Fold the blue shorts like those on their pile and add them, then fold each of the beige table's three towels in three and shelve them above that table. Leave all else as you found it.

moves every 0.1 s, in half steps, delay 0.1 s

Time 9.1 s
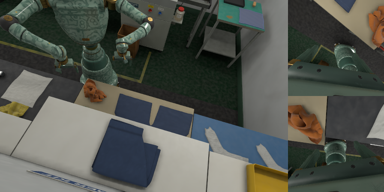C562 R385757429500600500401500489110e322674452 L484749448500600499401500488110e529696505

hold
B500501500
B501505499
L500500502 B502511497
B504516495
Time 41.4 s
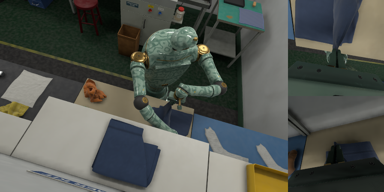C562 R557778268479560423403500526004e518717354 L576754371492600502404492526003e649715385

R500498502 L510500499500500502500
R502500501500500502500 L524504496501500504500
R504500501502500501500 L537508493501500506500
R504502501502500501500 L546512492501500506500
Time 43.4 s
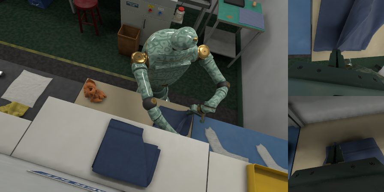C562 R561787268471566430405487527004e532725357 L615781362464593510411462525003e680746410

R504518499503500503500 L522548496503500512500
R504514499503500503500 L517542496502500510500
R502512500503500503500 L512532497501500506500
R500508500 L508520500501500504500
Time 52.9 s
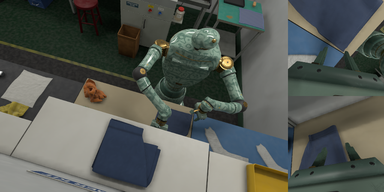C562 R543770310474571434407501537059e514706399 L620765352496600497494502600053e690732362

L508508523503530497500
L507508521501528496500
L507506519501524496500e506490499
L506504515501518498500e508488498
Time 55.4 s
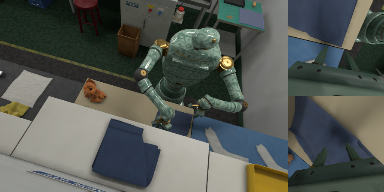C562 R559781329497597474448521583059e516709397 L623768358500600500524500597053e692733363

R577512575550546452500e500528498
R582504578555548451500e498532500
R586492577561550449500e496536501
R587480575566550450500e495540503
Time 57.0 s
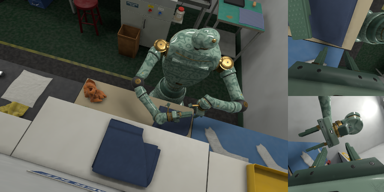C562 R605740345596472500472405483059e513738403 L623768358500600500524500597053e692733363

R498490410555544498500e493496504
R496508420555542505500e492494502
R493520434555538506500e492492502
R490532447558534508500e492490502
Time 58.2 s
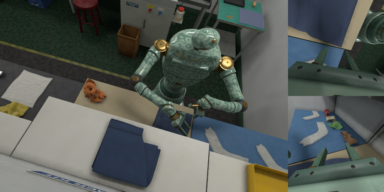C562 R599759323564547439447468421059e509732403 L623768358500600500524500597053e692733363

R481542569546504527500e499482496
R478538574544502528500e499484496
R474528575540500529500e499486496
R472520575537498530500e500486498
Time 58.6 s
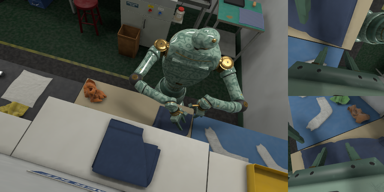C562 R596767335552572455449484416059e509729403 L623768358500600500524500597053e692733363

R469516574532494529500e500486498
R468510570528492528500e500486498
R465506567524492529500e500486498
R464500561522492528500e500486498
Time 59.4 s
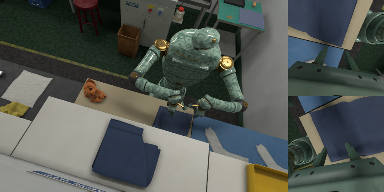C562 R582771363520597490459499409059e508725403 L623768358500600500524500597053e692733363

R472492528509490518500e501492498
R475492525508492516500e501494498
R480492520505492513500e501494498
R484492517503494512500e500494500
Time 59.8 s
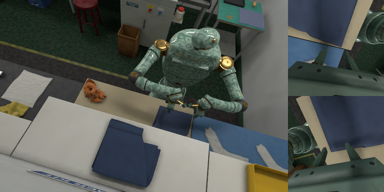C562 R576769370508600497466500406059e507723403 L623768358500600500524500597053e692733363

R486494512502496510500e500496500
R490496509501496506500e500496500
R493498506501496504500e500498500
Re500498500
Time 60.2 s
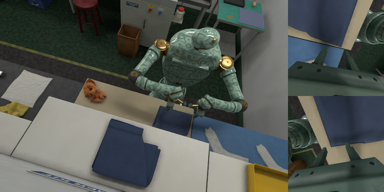C562 R573768372501600499469500405059e507722403 L623768358500600500524500597053e692733363

hold
hold
hold
R505508505 L493508506
R511518512500500500497 L486518512
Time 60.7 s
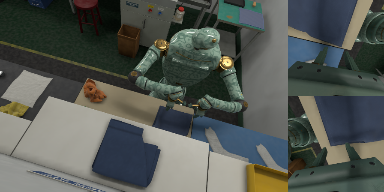C562 R572768372500600500470500405059e507722403 L623768358500600500524500597053e692733363

R517530516502498500500 L480530518500502500500
R519540518 L476540521500504500500
R519548516500496500497 L478548520
R516552514500496500496 L482552517498502500500e483552515
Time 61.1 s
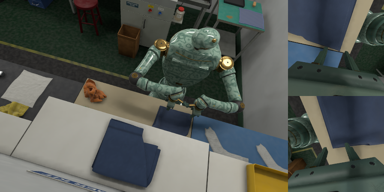C562 R575774375500600501471501404056e509726402 L619774361500600500525500597053e688738363

R509554512 L487556514499502502500
R504556507e505550511 L490556509500502502500
R501552504e505548513 L495552503500502500500
R500546502e505540511 L497546503
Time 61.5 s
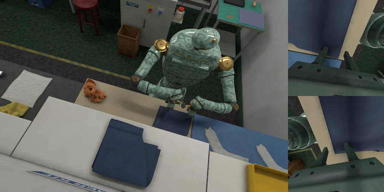C562 R577786377500600501473501404052e511736404 L616786364500600500526500596053e686749367

R500534502 L499534502
R500524502 L500524502
R500512502 L500512502
hold
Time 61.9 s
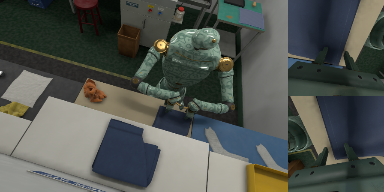C562 R577794378500600501473501404052e511742406 L615794364500600500527500596053e685756371

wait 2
R500500500 L500500500
R500502500 L500502500
R500504500 L500504502
R500504500 L500504502
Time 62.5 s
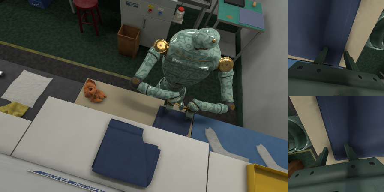C562 R577795378500600501473501404052e511743406 L615795364500600500527500596053e685756371

L500504500
R500502502 L500504500
R500504502
R500504502 L500504502
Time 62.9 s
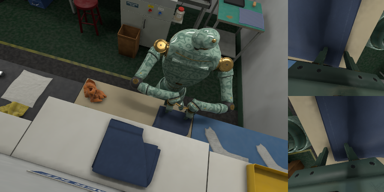C562 R577795378500600501473501404052e511743406 L615796364500600500527500596053e685757372

R500504500
R500504500 L500502500500500500497
L500502500500500500509
hold
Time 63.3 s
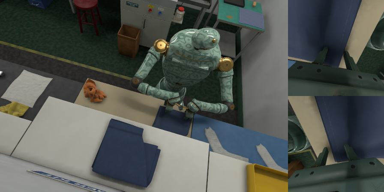C562 R577797378500600501473501404052e511744406 L615796364500600499527501596051e685757372

R500500502
hold
hold
R500500500
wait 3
R500502500
L500504502
R500502502
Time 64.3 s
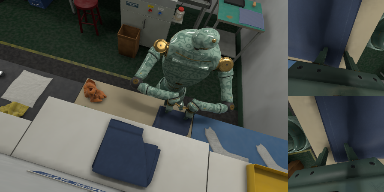C562 R577797378500600501473500404052e511744406 L615796364500600499527501596052e685757372

hold
R500504500
hold
hold
R500502500500500500491 L500504500502500500491
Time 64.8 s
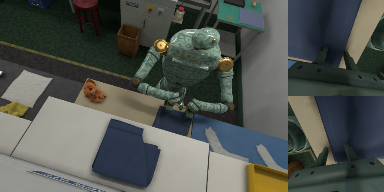C562 R577797378500600500473500404052e511744406 L615796364500600499527501596052e685758372

hold
R500504498502500500484 L500502500502500500490
R500502500 L500504500
R500502500502500500490 L500504498502500500490
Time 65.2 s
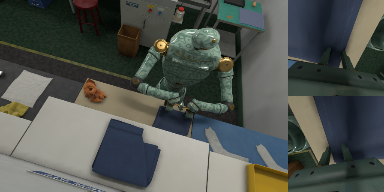C562 R577797377500600500473500404035e511744406 L615796364500600499526501596034e685757372

R500504498
R500504498500500500490 L502506500502500500490
R500504498500500500490 L501506498
R499504496500500500491 L500506500502500500491
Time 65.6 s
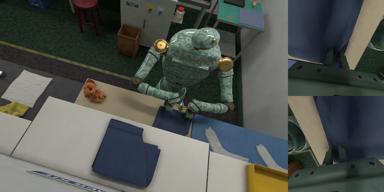C562 R577797377500600500473500404017e512744406 L615796363499600499526501596017e685757372

L500504500
R497504495500500502495 L502506500502500500495
R497502495500500502495 L502506500502500500495
L500506502
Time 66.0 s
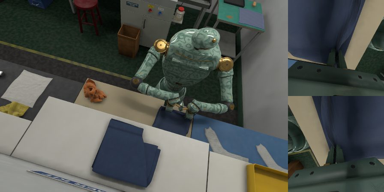C562 R577796376500600500473500404004e512744406 L615795362499600499526501596007e685757372

R498506500
L502504501
R500506502500500500490
hold
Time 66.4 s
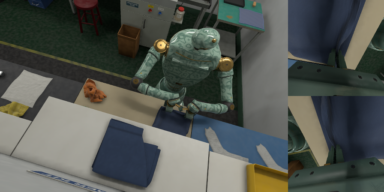C562 R577796376500600500473500404004e512744406 L615795362499600499526501596006e685757371

L503506503
hold
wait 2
R501504510 L505504511
R504504517 L507504519
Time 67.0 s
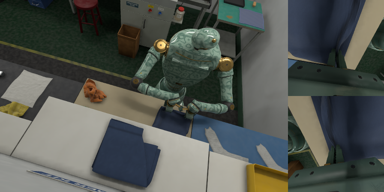C562 R577796376500600500473500404003e512744406 L615795362499600499526501596007e685757371

R507504529502500500500 L510504531
R509504537 L512504538
R511504543 L513502544
R511504545 L514502546
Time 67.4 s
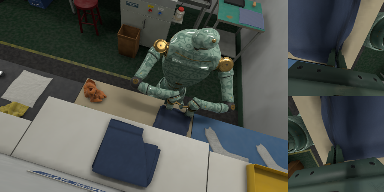C562 R578796381500600500473499404003e511744406 L616795368499600499526502596007e687757372

R512504546 L514504548
R512502546 L514504548e508504506
R512502546 L514502548e508506506
R512502546 L516502547e507502504
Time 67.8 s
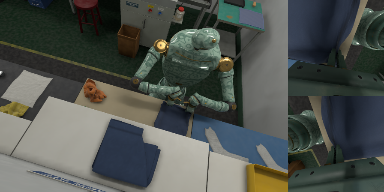C562 R581796390500600500473500404003e511744406 L619795376499600499526502596006e689757372

R512502548 L516502547501502498490e507500504
R512502548 L514500546e505500503
R512502548 L514500548
R511500545 L516502546
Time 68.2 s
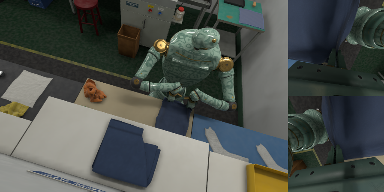C562 R583796399500600500473500404003e512744406 L621795385499600499527501596005e691757373

R510500539e508506498 L514500540
R509500535e508508498 L511500534
R505500528 L509500527
R503500520 L507500519
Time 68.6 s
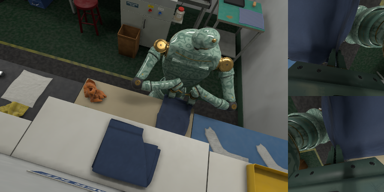C562 R586797407500600500473500404003e513745406 L623796393500600499527501596005e691757373

L505500511
hold
hold
hold
R500486502500500500529 L502486501502500500528
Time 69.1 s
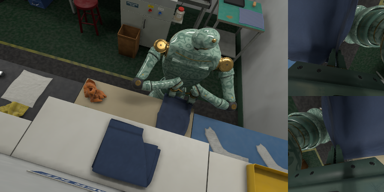C562 R586797408500600500473500404003e514745405 L624796395500600499527501596005e691757373

R500470502500500500537 L502470500502500500536
R500452498 L501452498
R499444494500500500505 L499444494500498498508e486450469
R498452490498500500500 L496452493498498500500e488462476
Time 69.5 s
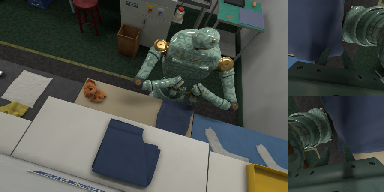C562 R586791408500600500473500404040e514740403 L624790395499600500527500596041e690751370

R497468488496500499500 L495470489497500503500
R496482485494500500500 L494484485495500505500
R495490479491500498500 L493490479493498506500
R493492473489500497500 L490494476492498508500
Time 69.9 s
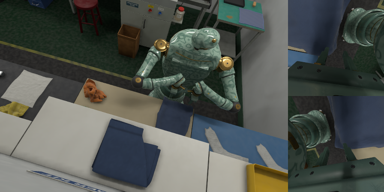C562 R585783406501600497473498404045e513733401 L623782392498600498526503596045e689746366

R490492469489502497500e486508512 L486494470492498508500
R489494464489502499500e486508512 L485496465492498508500
R489494457489500499500e485508512 L484496461491500506500
R486494452489500499500 L483496457491500506500
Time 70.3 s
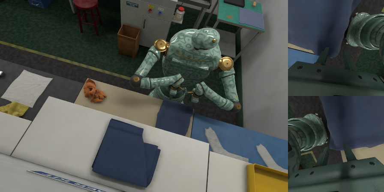C562 R583782399502599490472491404045e510734403 L620781386492599492524510596045e690747367

R483494449489500497503 L478496454492498508503
R484494444487500497500 L476496448492498508500e497522511
R482496438487502497500 L475496444492498508500
R481496435489502497500 L474498440492498508500
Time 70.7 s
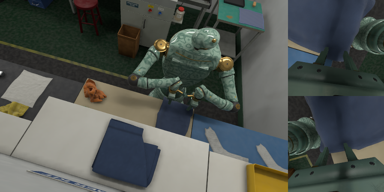C562 R580781388504598482472483405048e507735406 L616780375487598486523517596048e690750369

R478496431489500499500 L471498437492498508500
R475496426489500499500e493520512 L468496432492500508500
R476496422489500497500 L467496428490500509500e475526508
R474496416487502497500 L466498422490498509500e469528510
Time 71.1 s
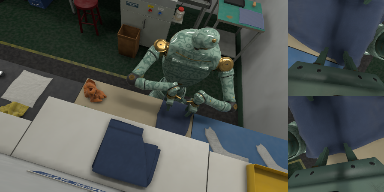C562 R575780373506596474471477407048e505738409 L610780362482596481521523595048e687754370

R471496412487502497500 L465498418490498509500e465522507
R470496408487500497500 L462498415492498508500e460516504
R470496407487500497500 L461496413492498508500e457512501
R473498410489500499500 L462496417490498509500
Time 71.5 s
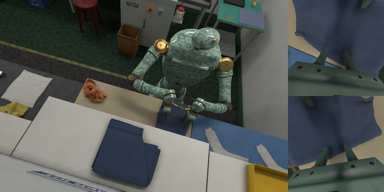C562 R569779354508594466470470409048e505742410 L603780344477594475518529594048e680758371

R475498420491500498500 L467498426491498506500
R482496437491500498500 L475498442493498506500
R487496458 L481496459
R495496479496502499500 L489496480497500503500
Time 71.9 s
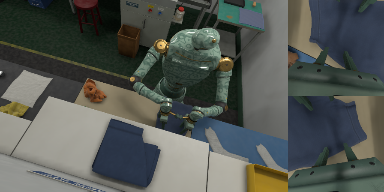C562 R564779337509592461470465411048e508743408 L596780328474592471516534593048e672758371

L496498493
hold
L500498502498500500500
hold
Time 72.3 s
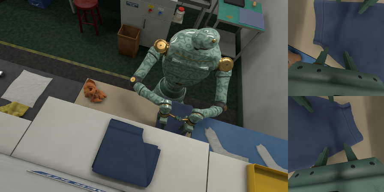C562 R563779334509591459469464412048e509743407 L595780325472591470515535592048e670758370

hold
hold
B502499500
B506497499
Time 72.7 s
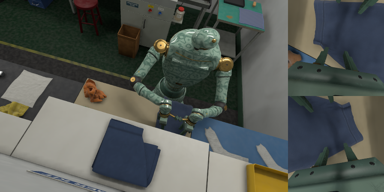C562 R563779334509591459469464412048e509743407 L595780325472591469515536592048e671758370

B510494499
B514492498
B517491498
R500500500 B519490498
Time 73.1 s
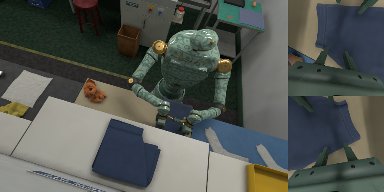C562 R559779330509591459468464412048e506743405 L591780322472591469516536592048e667758367

B520490498
B520490498
B519490498
B518490498
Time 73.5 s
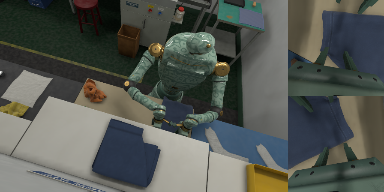C562 R551779323509591459468464412048e499743398 L583780315472591469516536592048e660758360

B515492498
B512494498
B508496499
hold
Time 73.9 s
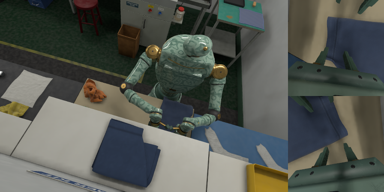C562 R546779319508591459467464413048e494743393 L578780310472591470517536592048e655758354

hold
hold
R505504495501498498500 L503504497502500501500
R509510487501496496500 L506510492505498503500
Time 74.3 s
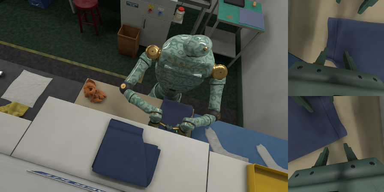C562 R546779318509591459468464413048e493743393 L578780310472591470517536592048e654758353

R516516481502494491500 L510516489508496506500
R519518477503492489500 L512518489508496508500
R518520475503492487500 L511522487511498510500
R518520473503492487500 L511522485511496510500
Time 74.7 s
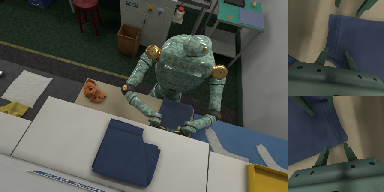C562 R549783314517591462470468410048e496745391 L580783307468591474513531594048e656759354

R516518475503490487500 L507520486511496510500
R511518479505490488500 L505516486512496507500
R508518482510490491500 L503516487514498505500
R505516480513490493500 L501516487515500502500
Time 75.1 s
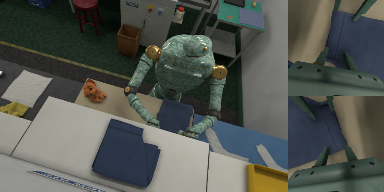C562 R552788309527590467473475407048e501747389 L581788304463591482509523597048e657761355

R506514482515488494500 L501514487515502502500
R505512486515488496500 L501512489515502500500
R501512489515490496500 L500510494515502500500
R500512492515492496500 L499508496515502500500
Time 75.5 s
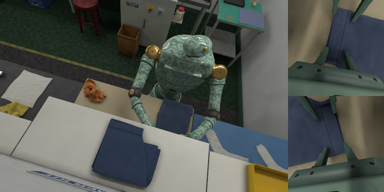C562 R553791305534592481481487403049e509745384 L581791301462592493510512599048e654759354

R501510496514492497500 L500508498512502499500
R500508500512494499500 L500506500510504499500
R500504500510496499500 L500504502508504498500
R500502500508496498500 L500502502506502499500
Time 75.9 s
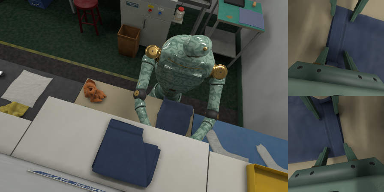C562 R553793304537593492486497401049e517741380 L581793301462592502513503599048e650756352

R500500502504498499500 L502502500504500499500
hold
L500498502
hold
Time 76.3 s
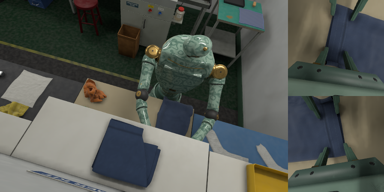C562 R553793304537593495487500401048e521739378 L581794301463593505513500599048e649755351

hold
R500498502 L501498504
R501498506 L500498506
R501498510 L500498508
